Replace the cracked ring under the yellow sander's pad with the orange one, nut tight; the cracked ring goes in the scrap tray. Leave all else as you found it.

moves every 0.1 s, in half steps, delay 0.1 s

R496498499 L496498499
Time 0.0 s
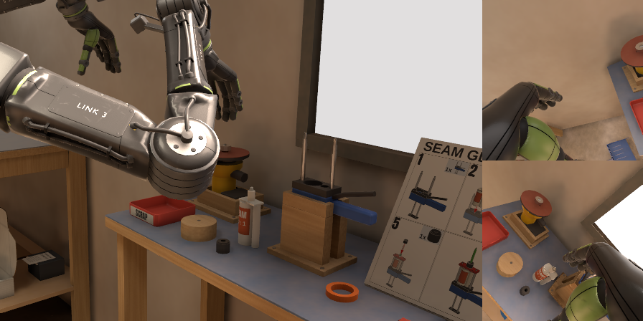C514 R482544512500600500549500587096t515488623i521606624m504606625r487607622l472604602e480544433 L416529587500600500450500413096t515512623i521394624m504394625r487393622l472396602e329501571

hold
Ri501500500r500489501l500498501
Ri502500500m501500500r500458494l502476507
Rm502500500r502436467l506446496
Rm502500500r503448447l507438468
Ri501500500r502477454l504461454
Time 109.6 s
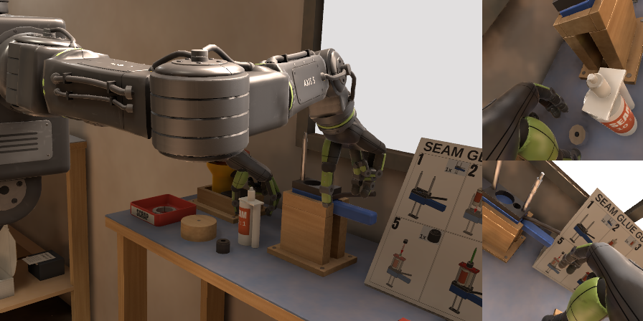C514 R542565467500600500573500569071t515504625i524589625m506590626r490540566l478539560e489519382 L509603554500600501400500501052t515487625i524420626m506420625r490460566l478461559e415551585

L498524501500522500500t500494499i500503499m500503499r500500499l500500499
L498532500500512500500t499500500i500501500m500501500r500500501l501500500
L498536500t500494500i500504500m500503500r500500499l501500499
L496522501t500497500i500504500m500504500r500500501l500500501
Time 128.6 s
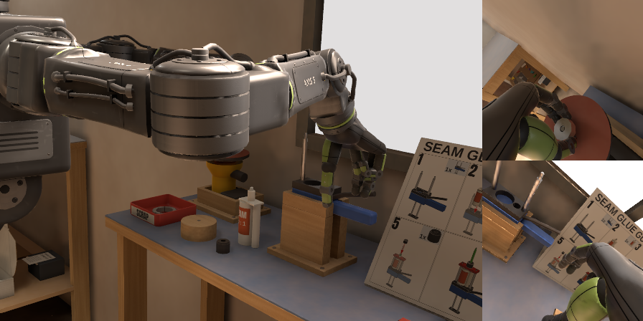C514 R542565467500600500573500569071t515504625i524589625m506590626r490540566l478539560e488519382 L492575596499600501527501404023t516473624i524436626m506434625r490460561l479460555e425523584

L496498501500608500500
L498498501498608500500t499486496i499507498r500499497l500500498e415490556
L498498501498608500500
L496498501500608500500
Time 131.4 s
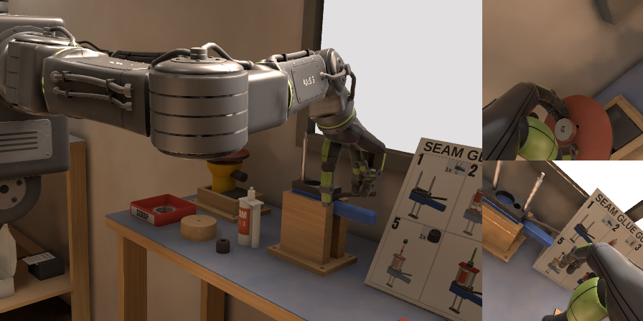C514 R542565467500600500573500569071t515504625i524589625m506590626r490540566l478539560e488519382 L492575595500600500428500431040t515481624i524426626m507426625r490460566l479460559e398528601

L498498501500390500500l500501501
L496498499500390500500
L496500499500390502500t500493500i500508500m500507500e588500433
L494502499499390504500t500498500i500501500m500501500e588476426
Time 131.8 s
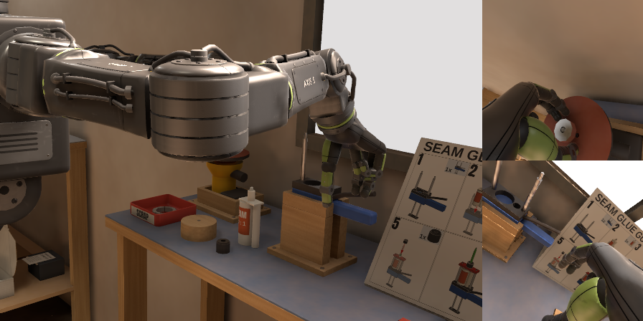C514 R542565467500600500573500569071t515504625i524589625m506590626r490540566l478539560e488519382 L492575596501600500502500400039t515481624i524426626m507426625r490460566l479461560e415529592

L494498499500400502500t500493499i500504499m500503499r500500498l500500499e577466428
L496494499500440500500t500496500i500506500m500505500r500500499l501500500
Li500505500m500505500r499500500
Li500504500m500504500r500500501
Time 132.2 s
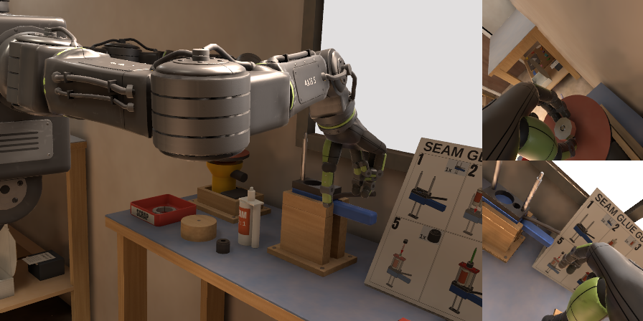C514 R542565467500600500573500569071t515504625i524589625m506590626r490540566l478539560e488519382 L492575596500600500556500417027t515474624i524433625m507431625r490460565l479461559e429524579

Lt500498499i500501499m500501499
L496500499500510500500t500491498i500503499m499502499r500500498l500500498e497488505
L498498500500550500500t501486496i499505498m499504498r500500497l500500497e466474537
L498498501500590500500
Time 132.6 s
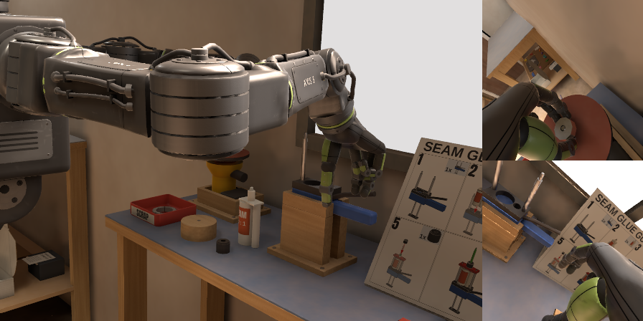C514 R542565467500600500573500569071t515504625i524589625m506590626r490540566l478539560e488519382 L492575596500600500549500413025t515474624i524433625m506433625r490460565l479461559e429523580

L496498501500606500500t501487497i499507499m500506498r500500497l501500497e428480567
L496498501500608500500i499507499r500500497
L498498501500610500500l501499497
L498498501500610500500t500487497r500500497
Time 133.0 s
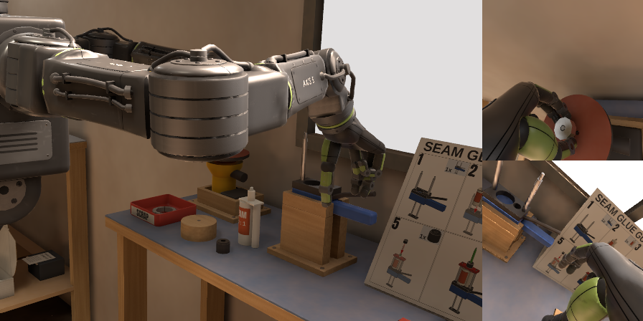C514 R542565467500600500573499569071t515504625i524589625m506590626r490540566l478539560e488519382 L491575595499600500473500404024t516473624i524434625m506434625r490460561l479461555e414519593

L498498501500610500500
L498498501500606500500t499487497r500499497l500500498
L498498501500596498500
L500498502499586498500
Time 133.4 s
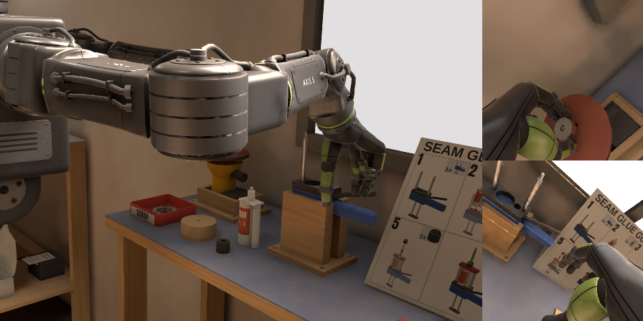C514 R542565467500600500573500569071t515504625i524589625m506590626r490540566l478539560e489519382 L491575595499600501412499453024t516473624i523434625m506434625r490459558l479460553e397520602

L499498504499580498500r499499498l500499499
L499498504500576498500
L500498502500574500500
L500498502500578500500r500498499l500499499
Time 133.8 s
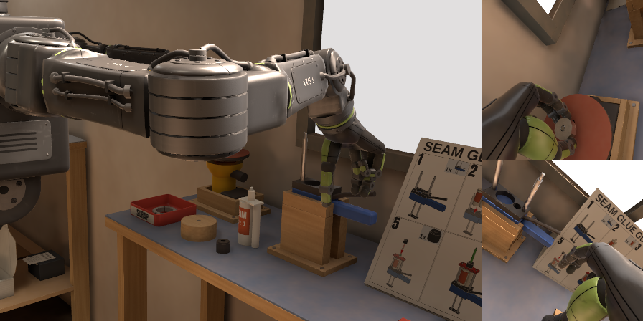C514 R542565467500600500573499569071t515504625i524589625m506590626r490540566l478539560e488519382 L491575595500600501401500511024t515473624i523434625m506434625r490459556l479459552e392523604

L500498502500580500500e546540480
L500498502498578500500t500489497i499505498m500503499e558544471
L498500500498554500500t500496499i500502499m500501499r500501500
L498500500500522500500t500501500i500499500m500499500l500501501
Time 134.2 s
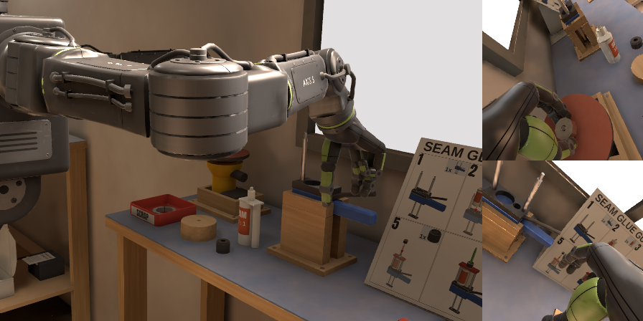C514 R542565467500600500573500569071t515504625i524589625m506590626r490540566l478539560e489519382 L491575596500600500422500563024t516473624i523434625m506434625r490457556l478458551e400530600

L498498500500504500500t500503500i500497500m500496500
L498498500500494500500t500505500i500495500m500494500
L498498500500466500500t499506500i500493500m500493501r500502503l500500502
L498498501500432500500r500501506l501501505
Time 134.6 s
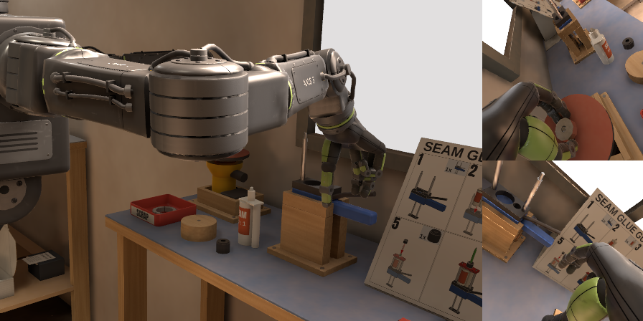C514 R542565467500600500573500569071t515504625i524589625m506590626r490540566l478539560e488519382 L492575596500600501422500563032t516477624i524430625m506430624r490458556l478459552e402531599

L496498501498418500500i500497500r500501505l501500504
L496496499499418498500l501500502
L497498497499418498500r500500502l500500502e484498506
L499498498498416500500r500500502
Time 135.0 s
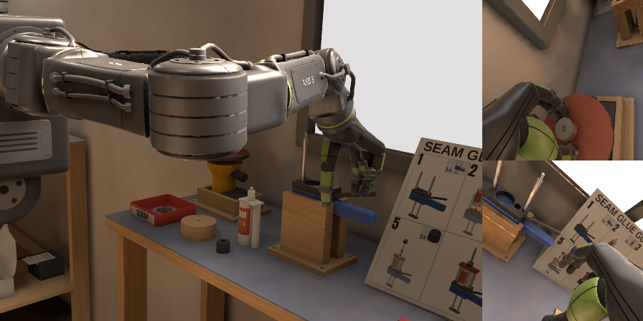C514 R542565467500600500573499569071t515504625i524589625m506590626r490540566l478539560e488519382 L491575596500600501400500508040t515481624i524426625m506426625r490460562l479460556e393529603

L500498500500414500500r500500502
L500498500500410500500t500499500r500500502l500500502
L498498500500402500500r500500502
L498498501500394500500r500500502
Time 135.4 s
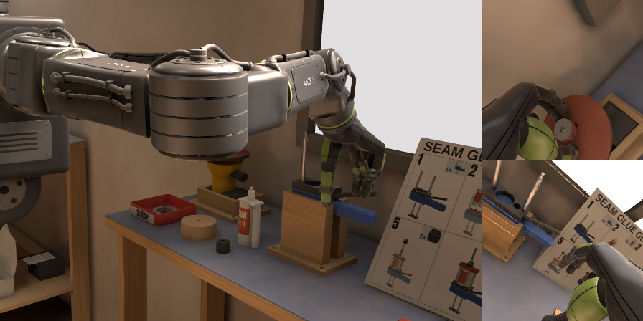C514 R542565467500600500573500569071t515504625i524589625m506590626r490540566l478539560e488519382 L492575595500600500417500445040t515481624i524426625m506426625r490460564l478460558e395529602

L498498501500390500500e582500460
L498498501500390500500r500500501l501501501
L498498500501390502500
L496500499500390502500t500492500i500508500m501508500e591500431
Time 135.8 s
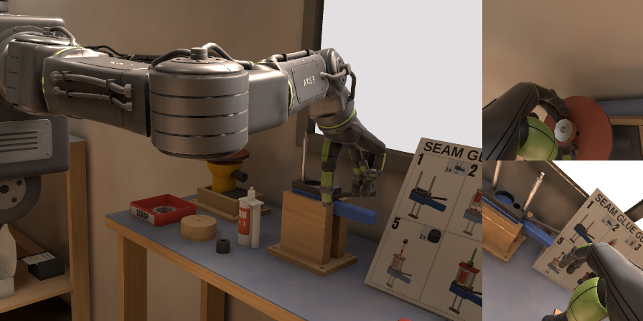C514 R542565467500600500573500569071t515504625i524589625m506590626r490540566l478539560e488519382 L492575596501600500483500401039t515480624i524426625m506426625r490460566l479461559e411530595

L494500499500390502500t500497500i500501500m500501500e585478428
L494498499500404502500t500499500i500501500m500502500e574464431
L494496499500444500500t500496500i500505500m500506500
Lt500496500i500505500m500505500
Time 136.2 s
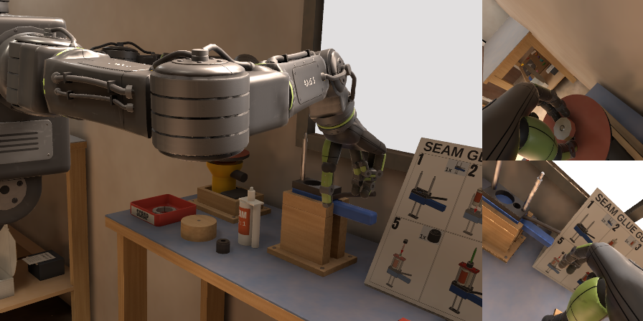C514 R542565467500600500573500569071t515504625i524589625m506590626r490540566l478539560e488519382 L492575596500600500554500416033t515477624i524428625m506429625r490460566l479461560e428526580

L494498501i500505500m500506500
Lt500499500i500501500m500502499
L498498500500514500500t500494498i500502499m500504498r500500499l500500499e496484507
L500498500500554500500t501488497i499505499m500506498r500500497l500500497
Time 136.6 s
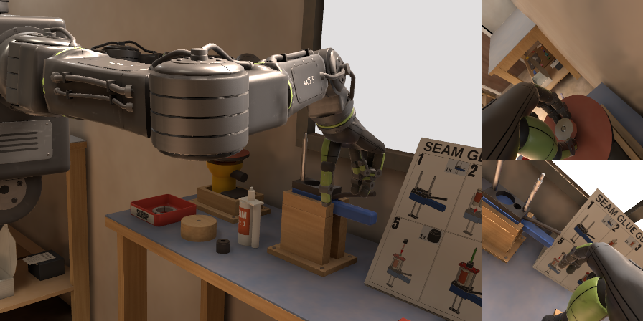C514 R542565468500600500573500569071t515504625i524589625m506590626r490540566l478539560e488519382 L492575596500600500555500416026t515474625i524433625m506433626r490460566l479461560e429526579

L498498500500592500500t501485496i499507498m500508497l501500497e442480562
L496498501500606500500r500500497
L496498501500608500500m500509497r500500497l501499497
L496498501500608500500t499487497
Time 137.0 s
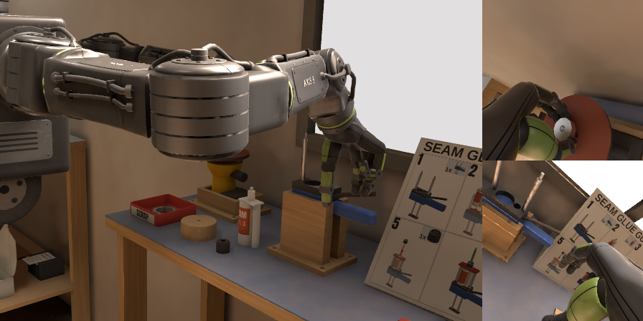C514 R542565467500600500573499569071t515504625i524589625m506590626r490540566l478539560e488519382 L492575596500600500491500400023t517472624i524435625m506434625r490460563l479461557e418521591

L498498501500610500500m500508497r500500497
L498498501500610500500r500500497l500500498
L498498501500606500500e431502529
L498498501498594500500t498486496r500499497l500500498
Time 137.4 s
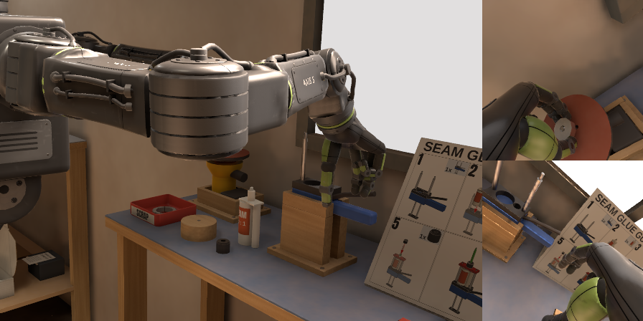C514 R542565467500600500573500569071t515504625i524589625m506590626r490540566l478539560e488519382 L491575595499600501420500439023t517472624i524435625m507434625r490460559l479460554e400522601

L497498503499584498500
L497498503499578498500
L499498504500576500500i499504499r499499499l500499499
L499498504500574500500
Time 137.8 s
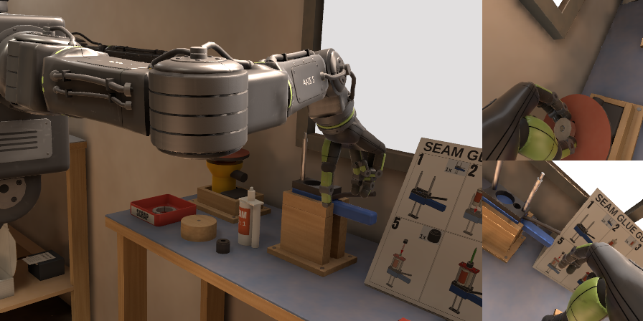C514 R542565467500600500573500569071t515504625i524589625m506590626r490540566l478539560e488519382 L491575595500600501400500499023t516472624i524435625m507434625r490459557l479460552e392523604

L499498504498576500500
L501498504498580500500r500498499l500499499
L500498502498578500500t499490497i500503499m499506498r500499499e556532472
L500498502498550500500t499496500i500501500m500502500r500500499l501500500
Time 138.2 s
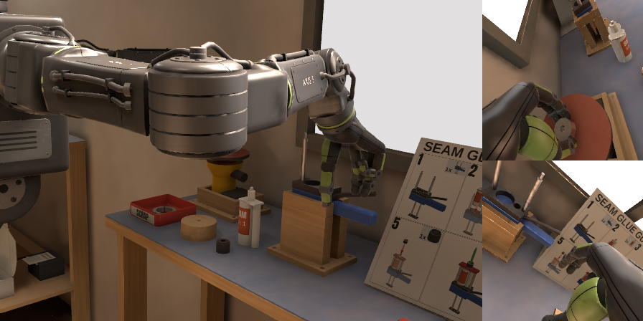C514 R542565467500600500573500569071t515504625i524589625m506590626r490540566l478539560e488519382 L491575596500600501416500555023t516472624i524435625m507434625r490458556l478459551e397527602

L500498500498520500500t500501500i500499500m500499500r500501501l500501501
L498498500500504500500t499503500i500497500m501496500r500501501
L498500501500492500500t499504500i500495500m500494500
L498500501500460500500t498506500i500492501m500493500r500501504l500500502
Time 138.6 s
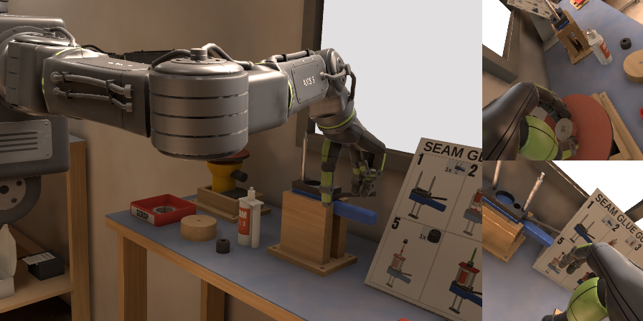C514 R542565467500600500573500569071t515504625i524589625m506590626r490540566l478539560e488519382 L491575596501600501425500566028t517475625i524433625m507432625r490459557l478459552e402530599

L498498500498430500500i500494501l501501505
L496496499498418500500i500497500
L496496499498418500500i500499500r500500505l500501502
L498498500499422498500l500500502
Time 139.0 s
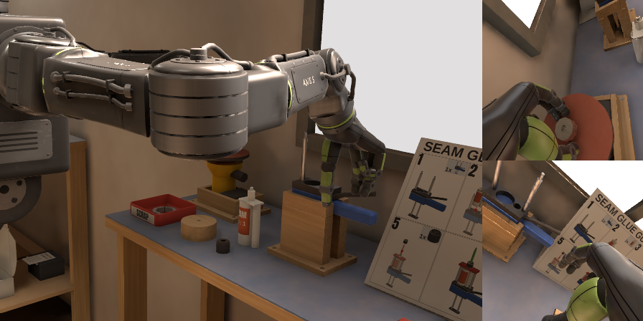C514 R542565467500600500573500569071t515504625i524589625m506590626r490540566l478539560e488519382 L491575596500600501402500522039t516481625i524427625m507426625r490460561l478460556e394529603

L498498500500420498500r500500504
L498498500500418500500
L500496500498414500500l501500502
L500498500498404500500r500500501
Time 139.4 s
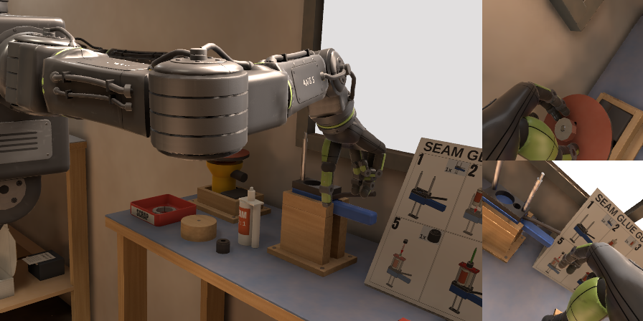C514 R542565467500600500573500569071t515504625i524589625m506590626r490540566l478539560e488519382 L491575596500600501407500462040t516481625i524426626m507426625r490460565l478460558e393526603

L498498500500394500500
L498498500500390500500
L498498501500390502500
L498500501500390502500e593504440
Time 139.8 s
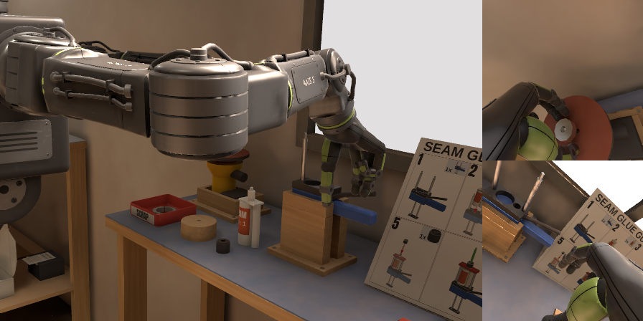C514 R542565467500600500573500569071t515504625i524589625m506590626r490540566l478539560e488519382 L492575596501600500462500408040t515481625i524426626m507426625r490460566l479460559e406527598

L496500499500390502500t500492500i500506500m500508500
L495500497500390502500t500489500m500511500e588482426
L493500496500400502500t499494500i500506500m500506500e574464429
L494496499500440502500t500495500i500506500e544474453
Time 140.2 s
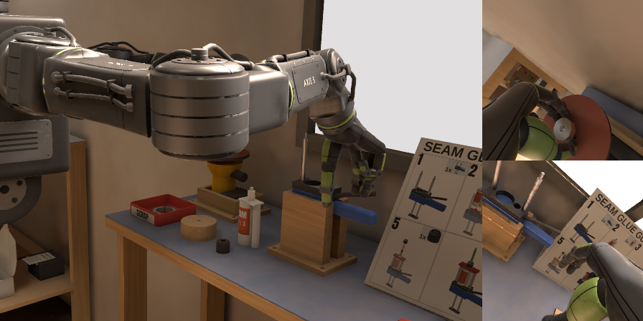C514 R542565467500600500573500569071t515504625i524589625m506590626r490540566l478539560e488519382 L492576596500600500541500409028t515474625i524431626m507432626r490460566l479460559e424527585

Lt501496498i500502499m499503498
L496498501500498500500t502490498i499504499m499506498r500500498l500500498
Lt502486496i499506498m499508497r500500497
Lm500507498l501500497
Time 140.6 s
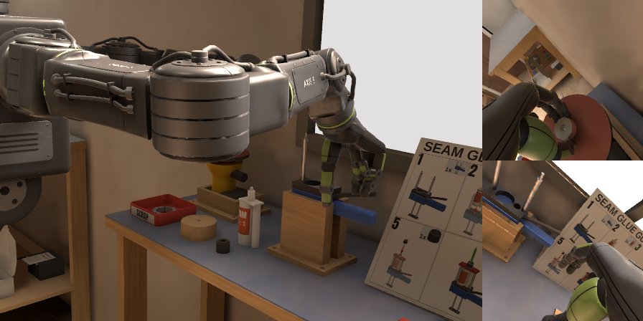C514 R542565467500600500573500569071t515504625i524589625m506590626r490540566l478539560e488519382 L492575596500600500556500417025t515473624i524433625m506434625r490460565l479460558e429523579

L498496501500510500500t502485496i499507498m500507498r500500497
L500496502500550500500r500500497l501499498e474478533
L498496501500588500500l500500498
L496498501500606500500r500500497l500500498e426478569
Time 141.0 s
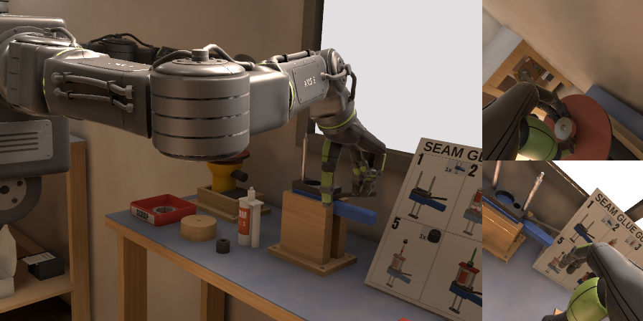C514 R542565467500600500573500569071t515504625i524589625m506590626r490540566l478539560e488519382 L492575596499600500533501406023t515472624i524434625m506434625r490460562l479460555e427522582

L498498501500610500500
L498498501500610500500r500499497l500499498
L500498500498610500500
L500498500498610500500
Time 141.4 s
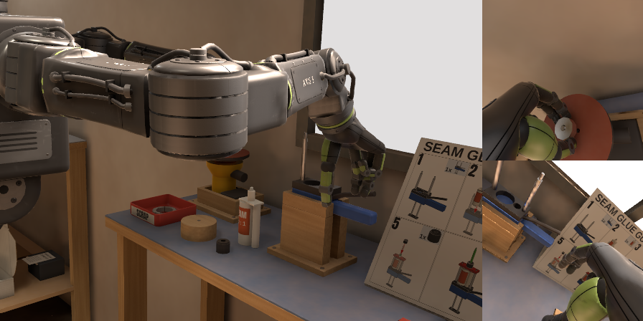C514 R542565467500600500573499569071t515504625i524589625m506590626r490540566l478539560e488519382 L491576596499600501454500411023t516473624i524434625m506435625r490459559l479460553e409519596

L498498500500606498500r500499498l500499498
L498496500500594498500e448502520
L500496500499584498500
L500496500499578498500r499499499
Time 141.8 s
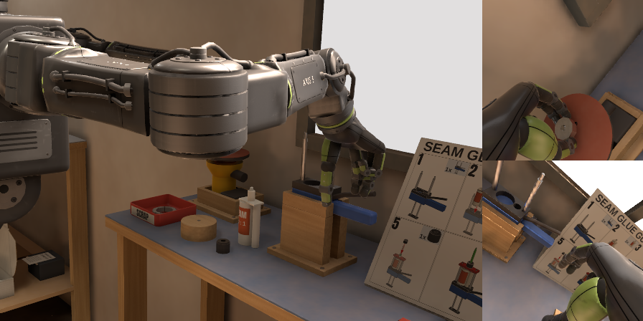C514 R542565468500600500573500569071t515504625i524589625m506590626r490540566l478539560e489519382 L491576596499600501406499467023t516473624i524434625m506435625r490458557l478458551e394520603

L498496500500574498500
L498498500500574500500
L500498500500574500500
L498496500500580500500e539538483
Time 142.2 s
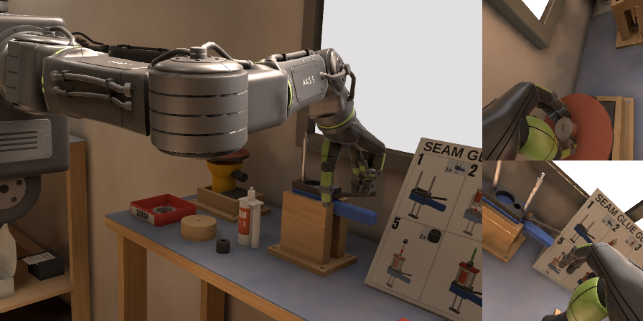C514 R542565467500600500573500569071t515504625i524589625m506590626r490540566l478539560e488519382 L491576596500600500403500523023t516473624i524434625m506435625r490458556l478458551e393523604

L498496500500582500500t499486496m500504498r500499500e556546472
L499498498500560500500t499494498i500503499m500502499
L497498497500528500500t500501500i500499500m500499500r500501500e524514485
Lt500502500i500497500m500497500r500501500
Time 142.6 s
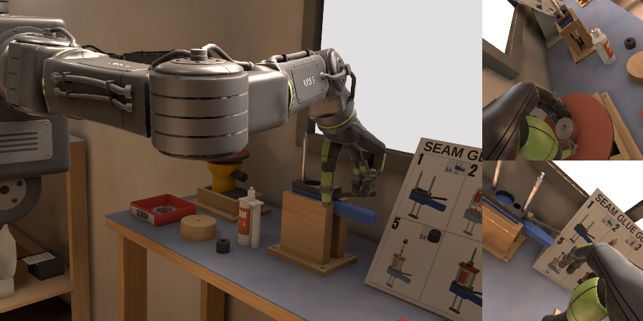C514 R542565467500600500573500569071t515504625i524589625m506590626r490540566l478539560e488519382 L492575596501600500425500566024t517474624i524434625m506435625r490457556l478458551e402530599

L496498499500498500500t500504500i500495500m500495500
L496498499500472500500t499506500i500493500m500491500r500501502l500501501
L496498501502438500500t499506500i500495500r500501506l501502505
L496498501500420500500t499503500m500496500r500501506l500501504
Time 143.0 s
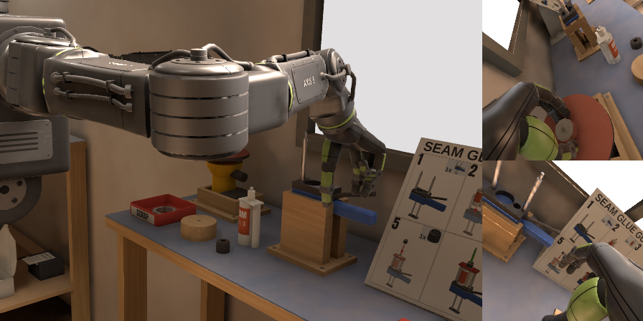C514 R542565467500600500573500569071t515504625i524589625m506590626r490540566l478539560e488519382 L492575596500600500416500554036t516479624i524428625m506428625r490459557l478459551e400531600

L496498501499418498500l500501503
L498498500498418500500r500500502l500500502
L499498498500418500500r500500502
L498498500500418500500r500500502
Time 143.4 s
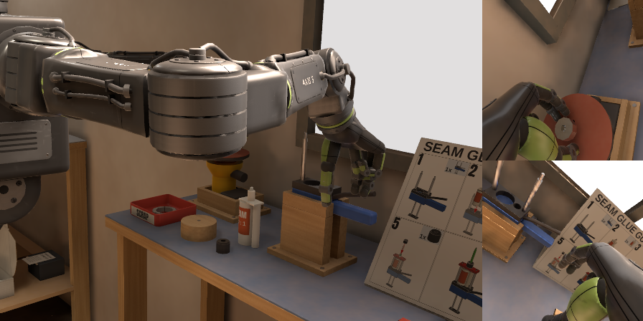C514 R542565467500600500573499569071t515504625i524589625m506590626r490540566l478539560e488519382 L491576596500600500400500496040t515481624i524426625m506426625r490459563l478460556e392528603

L498498500500416500500r500500502l500500502
L498498500500406500500r500500502
L500498500500396498500
L500498500500392500500l501500501
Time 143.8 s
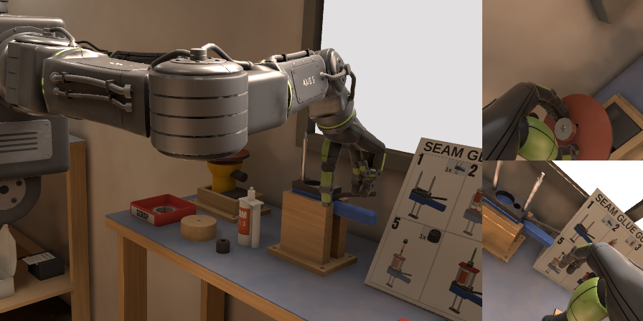C514 R542565467500600500573500569071t515504625i524589625m506590626r490540566l478539560e488519382 L491575596500600500425500434040t515481624i524426625m506426625r490459565l478460558e397528602

L498498500500390500500
L496500499500390500500l501500501e590504443
L496500501500390502500t500495500i500504500m501504500l500501501
L496498499500390502500t500497500i500503500m501502500e590484427
